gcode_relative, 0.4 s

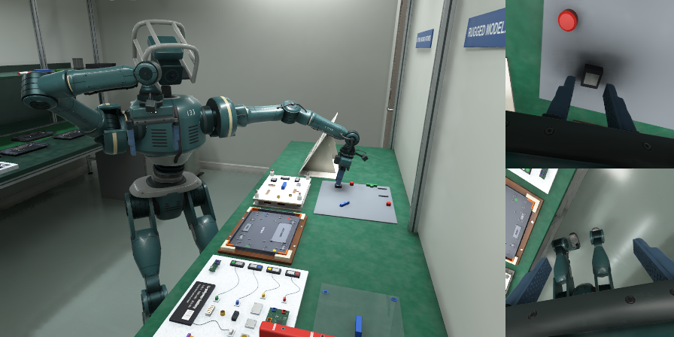R 392 -141 344, 0 0 -100, 0 -100 0, 110. L 221 720 38, -13 -16 -98, 77 -64 0, 39. Base. Camera 1384 -361 616, -83 45 -32, 48 88 0

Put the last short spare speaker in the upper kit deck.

T2 G91 G1 X0.0 Y-0.2 Z-9.8
